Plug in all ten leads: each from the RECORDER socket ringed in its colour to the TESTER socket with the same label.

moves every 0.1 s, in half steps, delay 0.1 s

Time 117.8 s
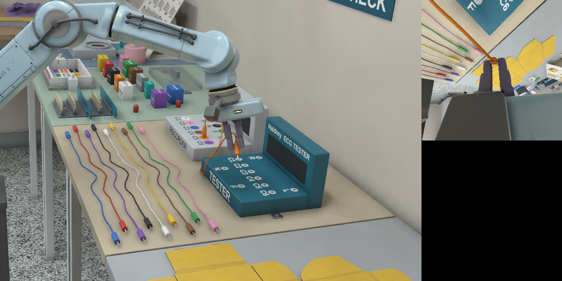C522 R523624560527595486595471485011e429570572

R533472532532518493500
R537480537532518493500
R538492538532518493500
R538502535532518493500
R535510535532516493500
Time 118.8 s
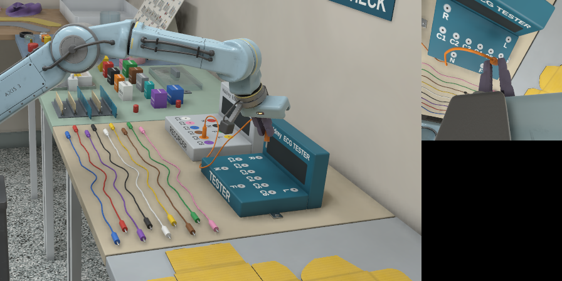C522 R541626577542585532579484440011e438579564

R504552501532518493500e493490482
R501554499531518491500e496492476
R499552496527516493500
R499546496521512496500
R499534499513508499500
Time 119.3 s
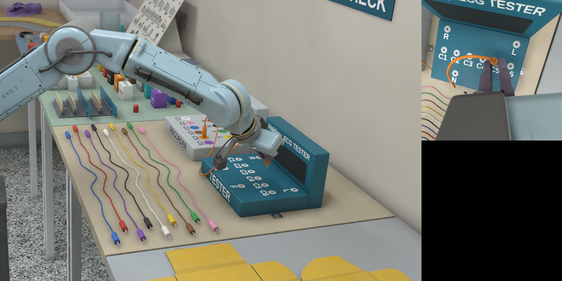C522 R542641577553571546567497426011e438578557

R500520500506502500500
R500508500
R500504500
hold
R500500500
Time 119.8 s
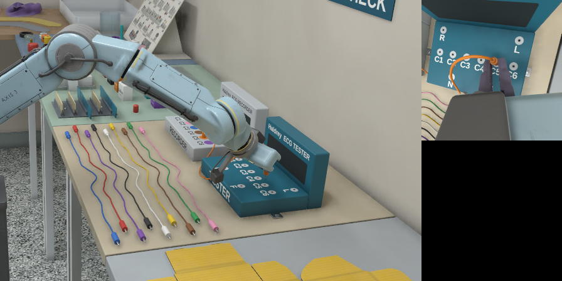C522 R542644577554569548566500425011e438579556

hold
hold
R500510500503500500500
R503520500504500501500
R503520500504500501500
R501512501
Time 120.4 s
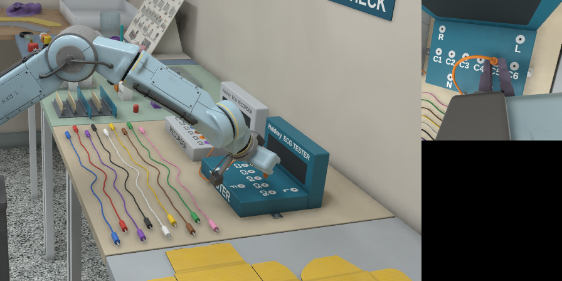C522 R542647577554568549566502425011e439580555

R500512500
R500516500
R500522500
R500524500
R500528500
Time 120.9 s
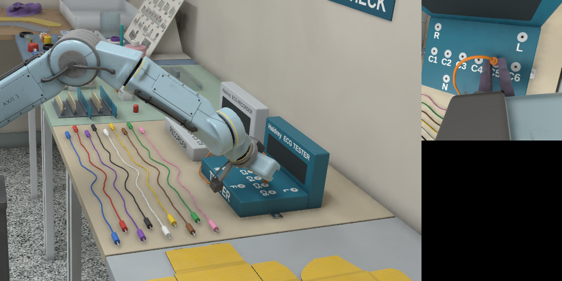C522 R542650577555567550566502425011e440582554

R500532500
R500528500
R500522500
R500510500
R500500500
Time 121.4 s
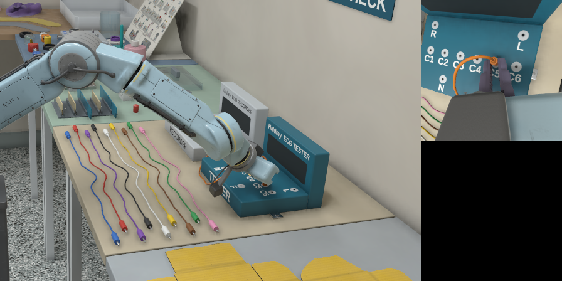C522 R542651577555566550566502425011e441582553

R500498500
R500496500
hold
hold
R500496500500500500510
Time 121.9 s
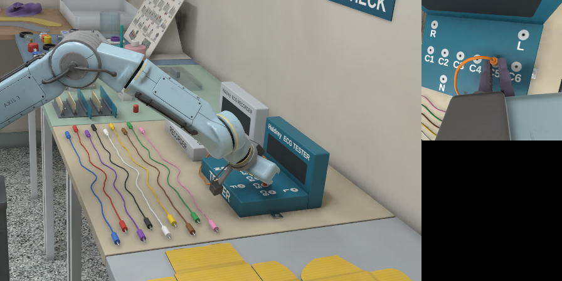C522 R542651577554568549566503425011e441582554

R500496500500500500508
hold
hold
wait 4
R500504497
hold
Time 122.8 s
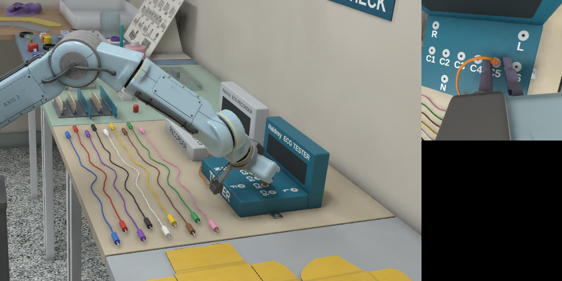C522 R542651577554568550566503425019e441582554

hold
hold
R489486489493498501500
R474472480486494503500
R462460473477488503500
R456460473470484504500
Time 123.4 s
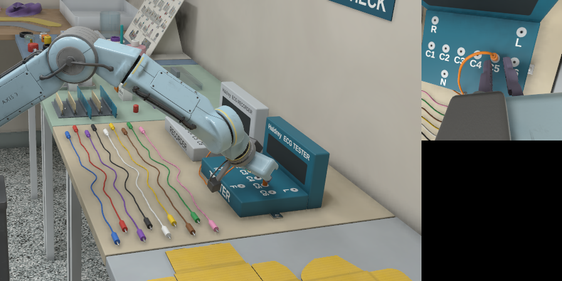C522 R538647574552572546568498427019e436577555

R463468478466482506500
R470480482465482507500
R474488483466482509500
R473486482465480507500
R474490480466480506500
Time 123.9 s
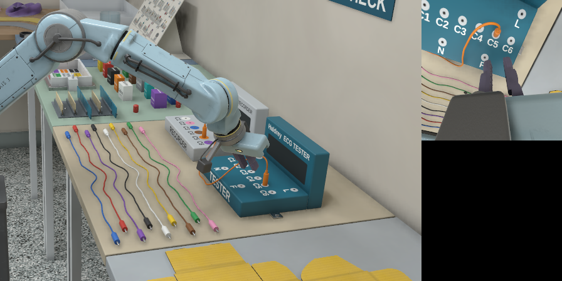C522 R530641569541585531579484440019e432572561

R473492482466482506500
R472494480465482507500
R472496480465482507500
R473502479468482507500
R472502477466482506500
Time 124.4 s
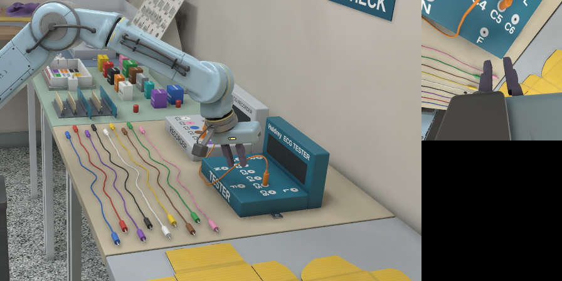C522 R522639563532595506589472465019e427568569

R472504477466482506500
R473508479465482507500
R474510477465482507500
R474512480465482507500
R477514480466482506500
